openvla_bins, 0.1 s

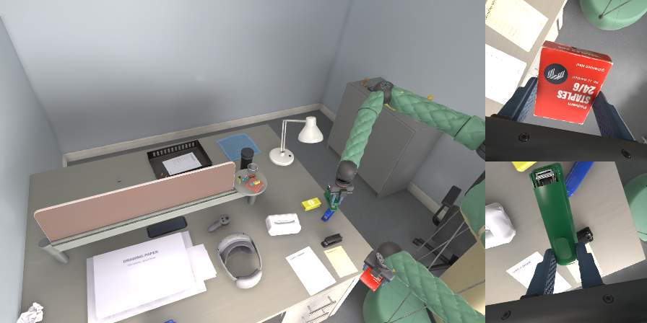R 463 202 1499, -6 79 62, 99 -3 14, 27. L 536 464 1223, 6 65 76, 67 54 -51, 70. Base. Camera 1345, 7 -73 -68

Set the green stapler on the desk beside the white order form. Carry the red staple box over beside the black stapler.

128 128 128 128 128 128 41 128 128 131 128 128 128 151 128 128 128
